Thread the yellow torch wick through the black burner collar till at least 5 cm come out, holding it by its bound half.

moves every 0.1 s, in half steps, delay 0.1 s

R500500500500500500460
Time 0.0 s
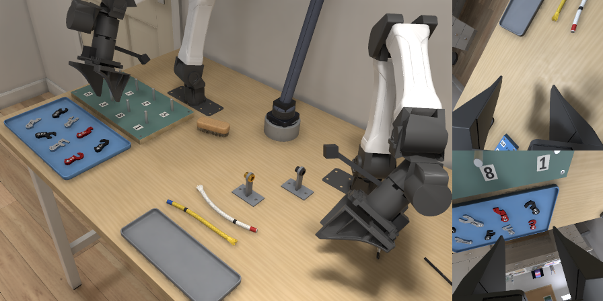C537 R422646499484585450579481442075 L542649386444581483534541585075

R507498491500494500460
R519494474500486502460
R533490453502476504478
R546486435502466504500
R553484423501460506500
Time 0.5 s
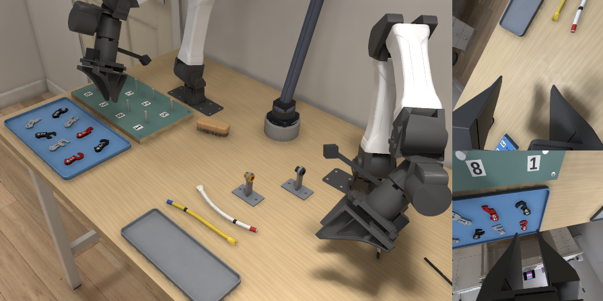C537 R426645494489585449585482451028 L542649386444581483534541585075

R558486418501458506500
R560492418501458506500
R559498422500458504500
R559504422499458506500
R557506420499458506500
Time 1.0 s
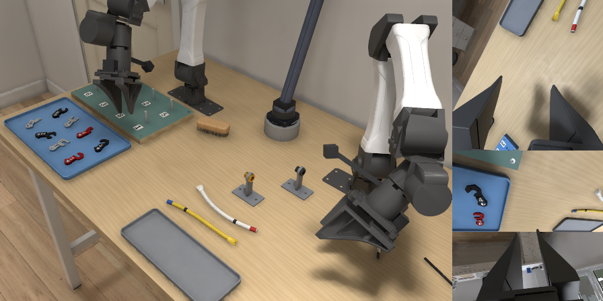C537 R440643476503585448597486482028 L542649386444581483534541585075

R558508418497456506500
R558512418497456506500
R557514420497456506500
R559516420497456506500
R557518422497456506500
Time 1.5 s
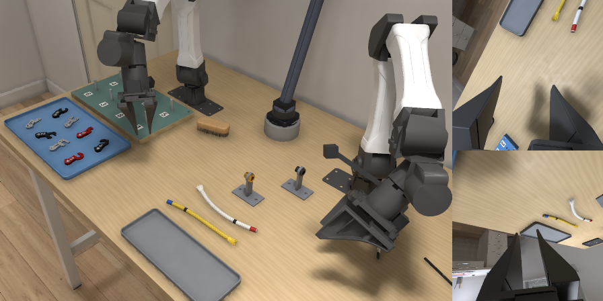C537 R454646458517585451598490517028 L542649386444581483534541585075

R561520422497456506500
R561524420495456506500
R561528422495458506500
R557534426496458504500
R552538427496456504500
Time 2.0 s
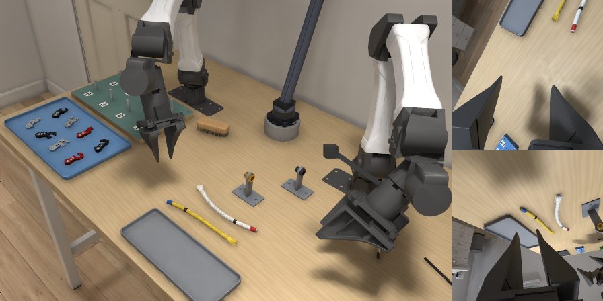C537 R467651440529585457587495549028 L542649386444581483534541585075

R550544429496456504500
R550550433496456504500
R544550445498460502500
R535542460498470502500
R523526474498480500500
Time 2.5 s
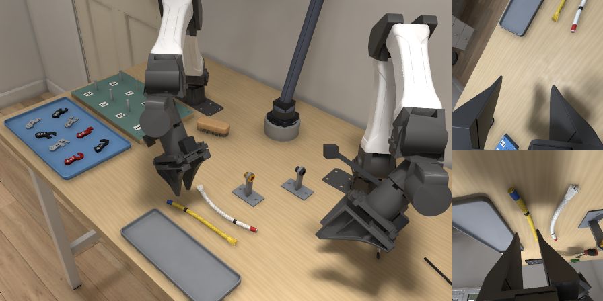C537 R478661425540585465566500575028 L542649386444581483534541585075

R513512489500490500500
hold
R504504498
hold
R504510500500496498500
R504518500503490494500
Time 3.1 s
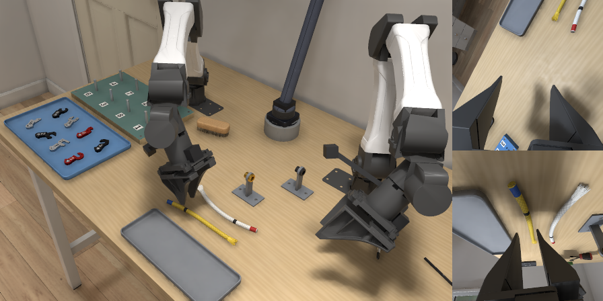C537 R480663423541585467562500578028 L542649386444581483534541585075

R506532503505486492500
R502544502505488492500
R498544502503492494500
R496536500
R498524500
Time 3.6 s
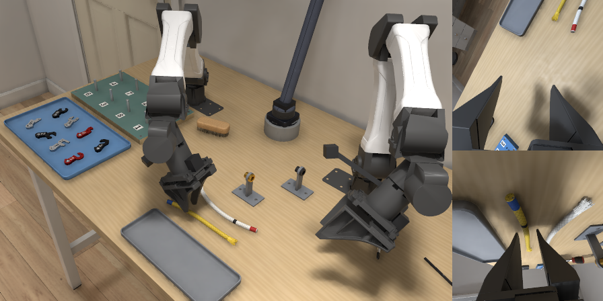C537 R480670423547584472556496583028 L542649386444581483534541585075

hold
R500510502
R500510502502500498479
hold
hold
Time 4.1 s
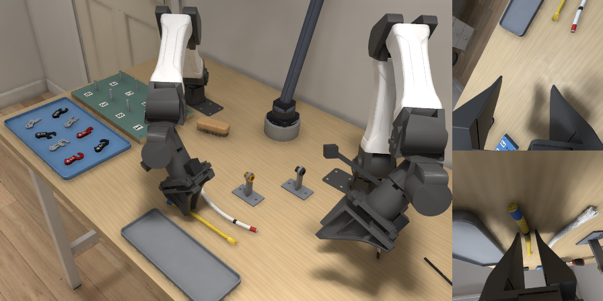C537 R480672424548583473556495583012 L542649386444581483534541585075

hold
hold
hold
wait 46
R498488498 L513500491500494500500
R498462500 L528500481500486500500
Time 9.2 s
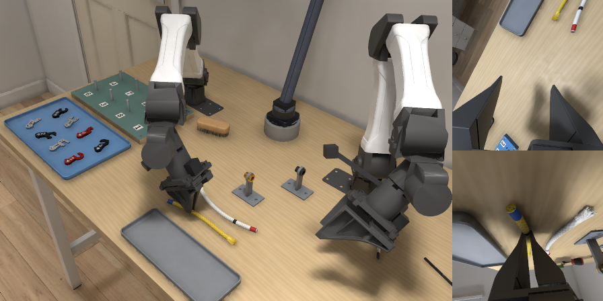C537 R480672424548583473556495583008 L542649386444581483534541585075

R496430500498502502500 L546500471500478500500
R506402497498504502500 L554500466500474500500
R525392495496506502500 L550500471500476500500
R555400496496506500500 L539500478500482500500
R584428503496506500500 L521498488
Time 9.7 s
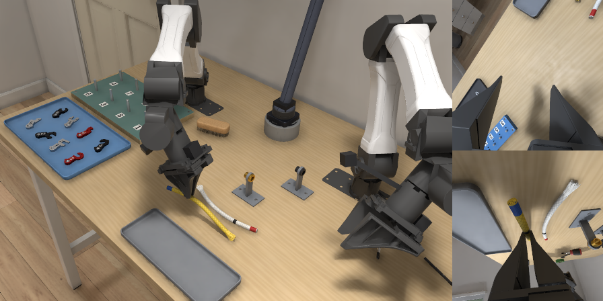C537 R482658424547584473557494582008 L552649381448581474519541589075

R598454503498506500500
R604472502500508500500 L502498496
R607482500500508500500
R607486496498508500500
R612488490496506500500
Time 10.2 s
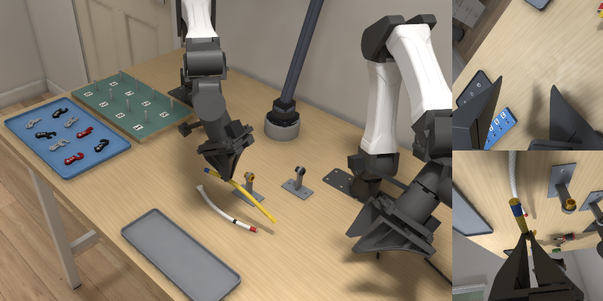C537 R504648425546584470562494579008 L554649379449581472516541590075

R612496486498506500500
R612506486500506500500
R612514486500506500500
R610518486500504500500
R610520486500504500500
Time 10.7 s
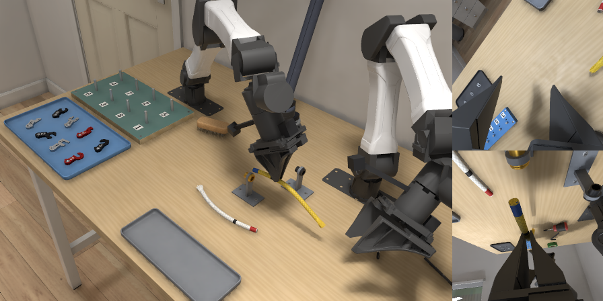C537 R529647422545583466565495575008 L554649379449582472516541590075

R608522492500506500500
R603528512
R596532527502504500500
R572532536502504500500
R549526534
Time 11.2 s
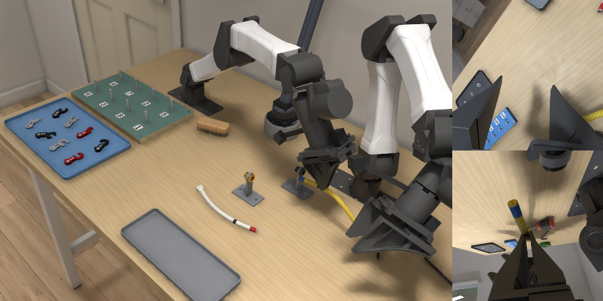C537 R554653423544583465568495573008 L554649379449582472516541590075

R525522527
hold
hold
hold
R498486500500502500500
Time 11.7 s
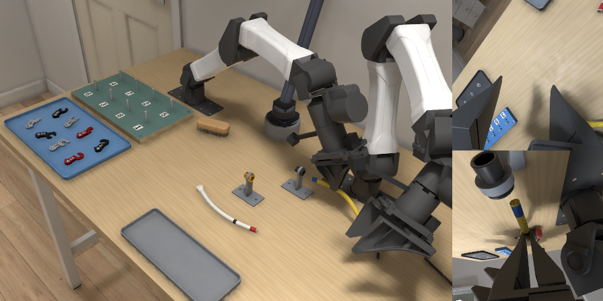C537 R560658428543583465569494572008 L554649379449582472516541590075

R492484501502502502500
R491484505504500504500
R487492505506500505500
R487504507506500505500
R487510507
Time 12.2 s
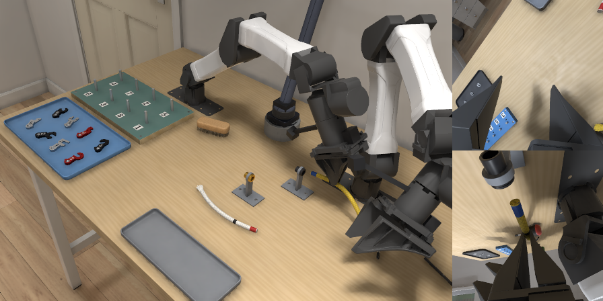C537 R558654429542585467569494572008 L554649379449582472516541590075

R491512505504500504500
hold
hold
hold
R495496493
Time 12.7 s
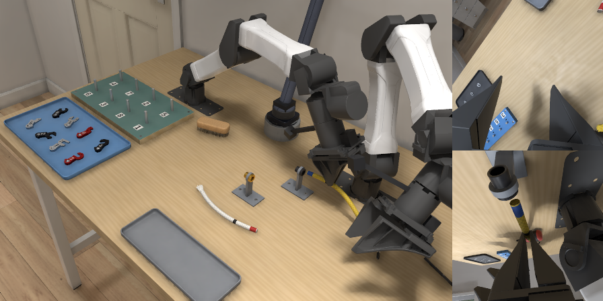C537 R557656430540586469569494572008 L554649379449582472516541590075

R491498493500500500500
R490498497
R492500501
R491502505502500502500
R491500507
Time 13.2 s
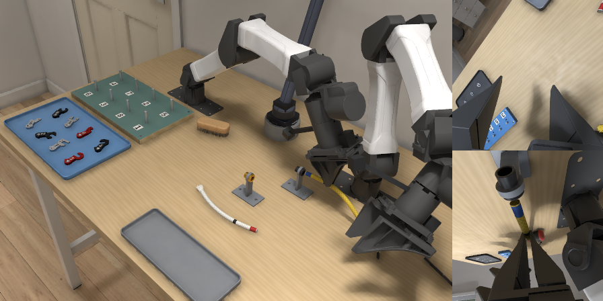C537 R556656429540586469569494572008 L554649379449582472516541590075

R489496507504500504500
R487498509504500504500
R485498508504500504500
R483502510504500504500
R480504514504502504500
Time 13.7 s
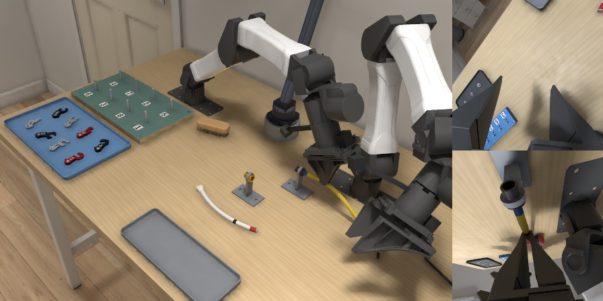C537 R554657432537589472570494572008 L554649379449581472516541590075

R480502516504502504500
R482498514
R483494512
R481492512
R481492512496502498500
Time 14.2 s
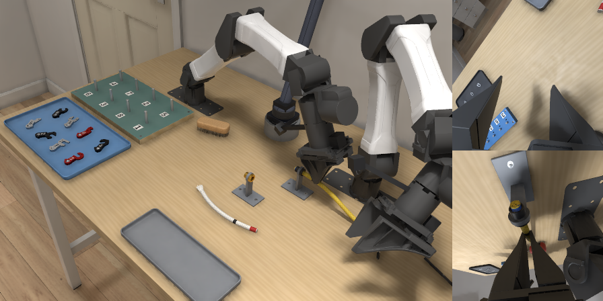C537 R550659435534590475570493571008 L554649379449581472516541590075

R481494512494502497500
R483496512494500497500
R489496507496500498500
R492496501
hold
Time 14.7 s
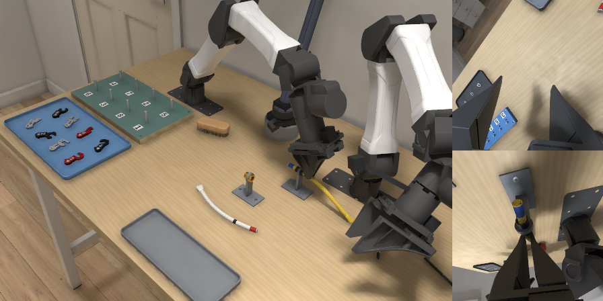C537 R547659439536589473570493571008 L554649379449581472516541590075

hold
hold
R494496497498500500534
hold
hold
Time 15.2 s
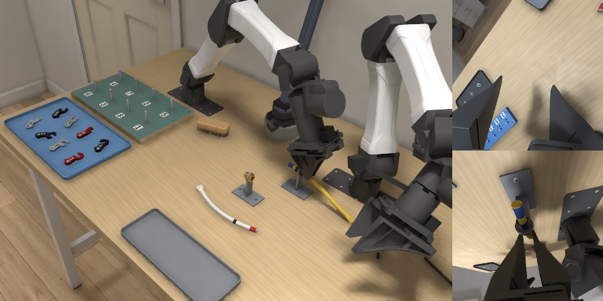C537 R547659439536589472570494571027 L554649379449581472516541590075

hold
R494494497
R490492503494500495500
R485490510489500491500
R478490520485500488500
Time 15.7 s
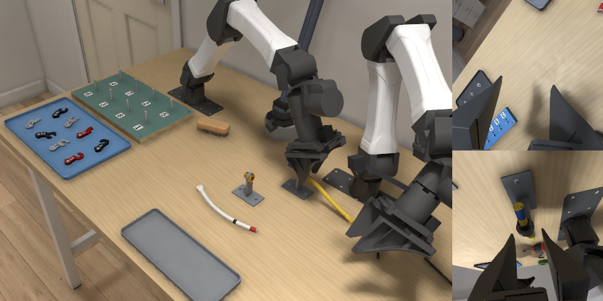C537 R546659439537588471570493571042 L554649379449581472516541590075

R475492525485498486500
R472500531489498491500
R472506531493498493500
R477508526
R484506518
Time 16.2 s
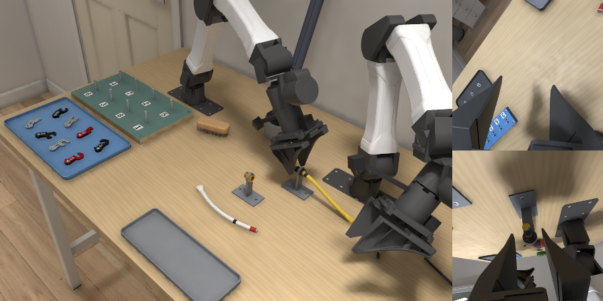C537 R540659446544583464569494572042 L554649379449581472516541590075

R491502509
hold
R498496500
R498496500498500500464
hold
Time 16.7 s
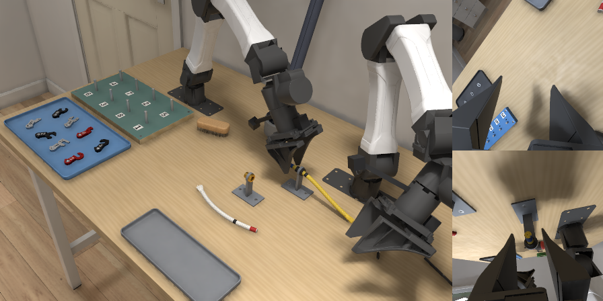C537 R538660447544583465569494572042 L554649379449581472516541590075

hold
hold
R498494500
R491494505
R483494508
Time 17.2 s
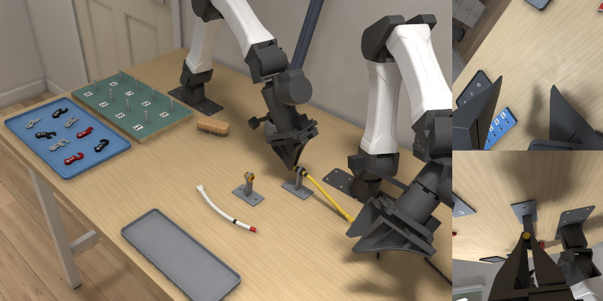C537 R538660448544583465569494572008 L554649379449581472516541590075

R478494518
R471494523
R469496529
R471496529
R475496523
